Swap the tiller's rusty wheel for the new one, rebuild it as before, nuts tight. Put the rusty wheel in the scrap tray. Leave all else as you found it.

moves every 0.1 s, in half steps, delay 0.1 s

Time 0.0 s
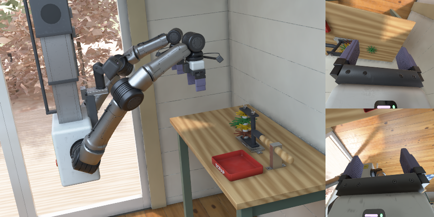C519 R524614637500600500524500403094e456608616 L509626753500600500476500597094e435613764

hold
R500496500 L500496500
R500486500e500486500 L500486500e500486500
R500474500e499470498 L500474500e498470501
R500460500e500460500 L500462500e500462500
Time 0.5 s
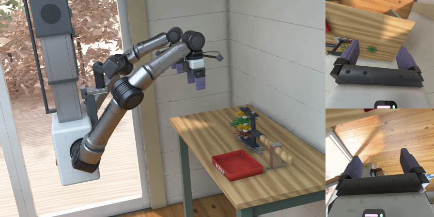C519 R524612637500600500524500403094e456607616 L509623753500600500476500597094e436612764

R500452500e503462507 L500452500e505464493
R501452502e502460509 L502452499e507464492
R500456500e499458506 L502454499e505462496
R500458500e500458500 L500458500e500458500
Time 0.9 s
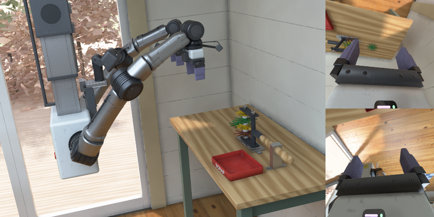C519 R524602637500600500524500403094e457599617 L509613752500600500476500597094e436604763

R500460500e499458498 L500460500e498456501
R500460500e499458498 L498460501e498458501
R502460499e500460500 L500460500e498460501
R500458500e500460500 L500458500e500460500
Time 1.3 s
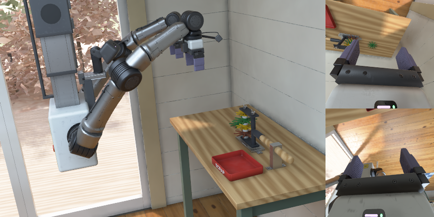C519 R524592637500600500523500403094e457589617 L509604752500600500476500597094e436595763

R500458500e499458498 L500458500e502460499
R500460500e499458498 L500460500e498458501
R500460500e500458500 L500460500e498458501
R500462500e502460496 L500462500e498458501
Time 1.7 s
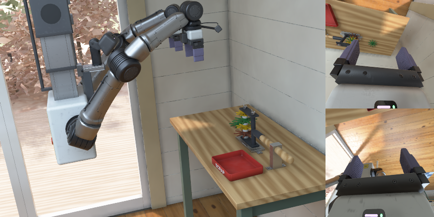C519 R524583637500600500524500403094e457580617 L509595752500600500476500597094e436586763

R500468500e498460488 L500470500e495456507
R500482500e496470488 L500482500e495466509
R500494500
hold
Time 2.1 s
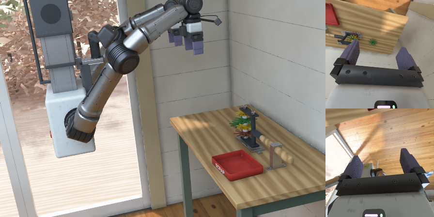C519 R524578637500600500523500403094e456572616 L509589752500600500476500597094e435577764

hold
hold
hold
B502500499
B510500496
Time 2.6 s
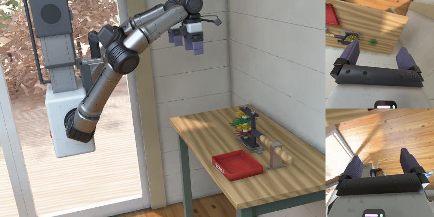C519 R524578637500600500523500403094e456572616 L509590752500600500476500597094e435577764

B522500492
B534500487
B545501483
B554502480
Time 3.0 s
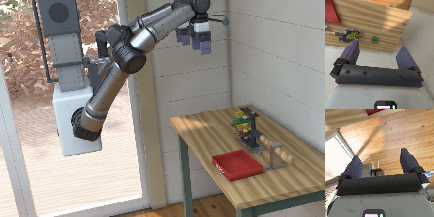C519 R533578635500600500521500402094e463572616 L521590751500600500479500598094e445577765

B560502478
B563503476
B562504476
B558505478
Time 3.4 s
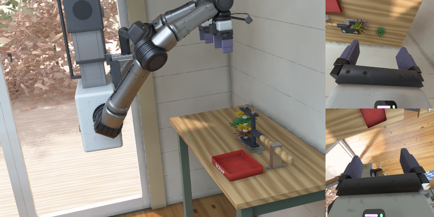C519 R555578631500600500514500401094e482572617 L551590748500600500486500599094e475577767

B553506480
B545506483
B534505487
B522503491
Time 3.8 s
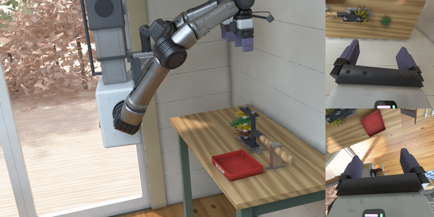C519 R573578629500600500508500400094e501572618 L576589745500600500492500600094e503577768

B510501496
hold
hold
hold
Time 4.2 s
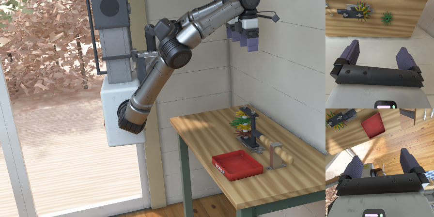C519 R576578628500600500507500400094e505572619 L580590745500600500493500600094e510577768

hold
hold
R502514512500504500500
R507530525500508500460e502508483
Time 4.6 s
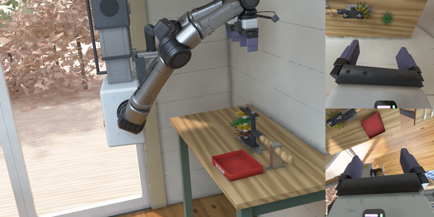C519 R576578628500600500506500400094e505572619 L580590745500600500493500600094e509577768

R511548540500514500460e511518473
R514562553500522500460e520526471
R515570563500528500500e525530477
R517574566500530500460
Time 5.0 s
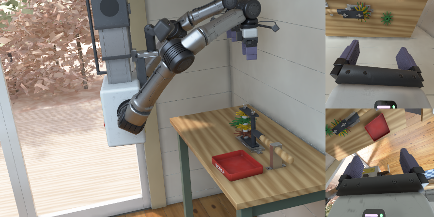C519 R578590638500600499493499400088e507575614 L580590745500600500493500600094e509577768

R517576566500534500460
R517578566503536500466
R516576564503538500500e528520509
R518578563500540500500e533524512
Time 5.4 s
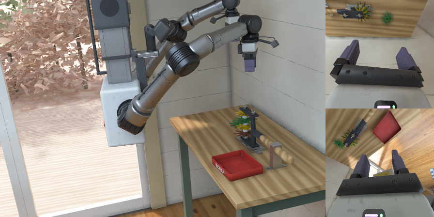C519 R582607653500600500467500405052e512579614 L580590745500600500493500600094e509577768

R517576566500538500500e537528517
R517576566502538499500e536524522
R516578564502540499500e537528524
R515578563500540500500e538532528
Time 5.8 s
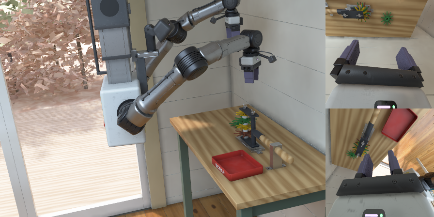C519 R586624667500600500441500419041e519584618 L580589745500600500493500600094e509577768

R518578563500536500500e535528536
R518576563502534499500
R516580561500534500500
R515580560500532500500
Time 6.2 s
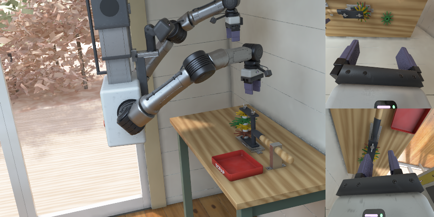C519 R590641681500600500421500439041e527591626 L580590745500600500493500600094e509577768

R514576556502526499500e535542534
R511568545502520499500
R507554528500514500500
R504536512
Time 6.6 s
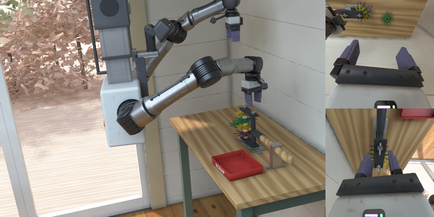C519 R592657692500600500411500454041e534599634 L580590745500600500493500600094e509577768

R503518503500502500500
hold
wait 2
R500500500
hold
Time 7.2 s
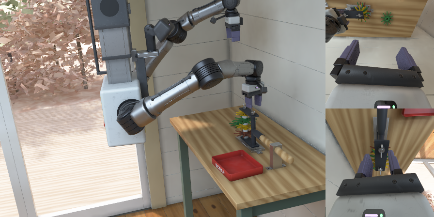C519 R593660693500600500410500456041e536601636 L580590745500600500493500600094e509577768

hold
R497520497
R496538495
R495540494
R496528495
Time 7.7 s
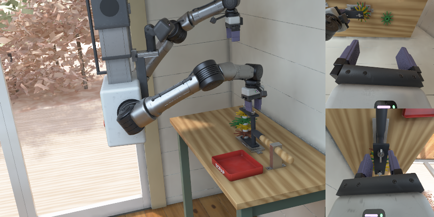C519 R592666692500600500410500456041e537602635 L580590745500600500493500600094e509577768

R499516498
hold
R500500500
R500498500502500499460
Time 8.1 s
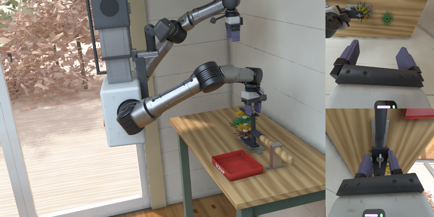C519 R592669692500600500410500456041e537604634 L580590745500600500493500600094e509577768

hold
R500500500
hold
hold
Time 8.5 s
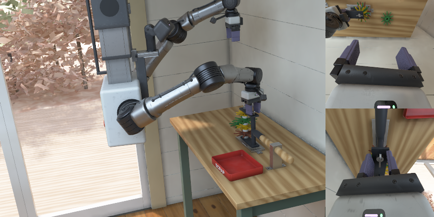C519 R592669692500600500410501456029e537604634 L580590745500600500493500600094e509577768

hold
hold
hold
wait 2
R500500500500472500500
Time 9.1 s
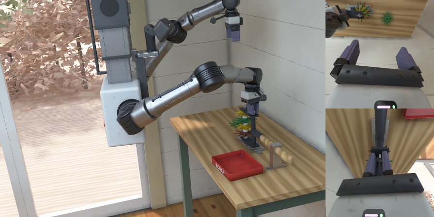C519 R592669692500600500410500456016e537604634 L580590745500600500493500600094e509577768

R500500500500444500500e503510495
R502500499500426500500
R502500499500414500500
R503500500500410500500e507518489
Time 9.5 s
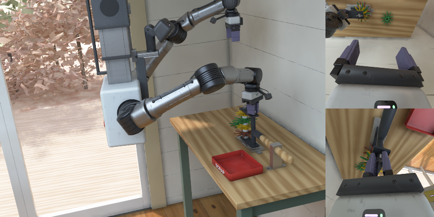C519 R591669692500600500431500427015e538606632 L580590745500600500493500600094e509577768

R501500502500414500500
R503500500500430500500
R503500500500448500525
R503500500500472500500
